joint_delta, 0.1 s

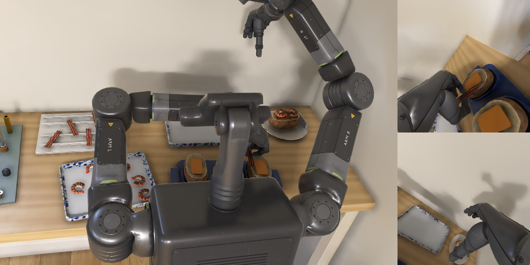R joints 133 31 -74 70 -98 103 -143, 559 -203 1227, 0 0 -100, 100 0 0, 96, tips 15 -12 123, 21 106 124, 4 106 125, -13 107 122, -28 104 102. L joints 111 2 -87 99 88 -55 2, 378 -197 942, 22 -2 -98, 9 100 0, 3, tips 18 -33 107, 18 -58 108, 7 -44 68, -10 -41 60, -21 -41 54. Torso joints 186. Base. Camera -430 213 1732, 74 -22 -63, -19 -98 11

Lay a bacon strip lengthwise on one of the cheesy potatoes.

R500499500499500500500500 L493438489475465511538497t500498499i501504498m500500500r500500500l501500499
